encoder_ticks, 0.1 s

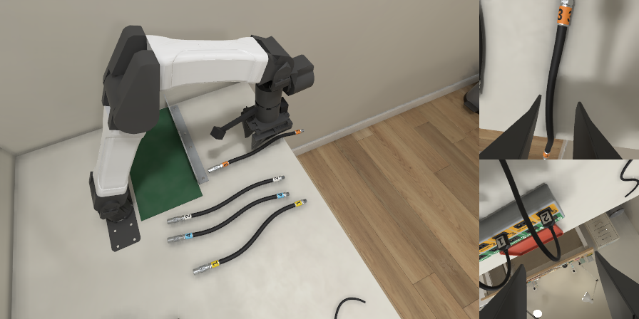R joints -8 -54 151 30 82 12, 286 -297 109, 80 4 -60, 14 96 25, 75. L joints -2 33 75 70 91 -2, 440 318 60, 3 2 -100, 0 100 2, 38. Camera 277 -8 603, 18 46 -87, 91 -40 -2
1959,1431,3769,2388,2977,2179,75,2024,2426,2901,2842,3081,2021,38

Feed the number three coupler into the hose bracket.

1959,1431,3769,2388,2977,2179,75,2023,2426,2915,2913,3087,2027,38
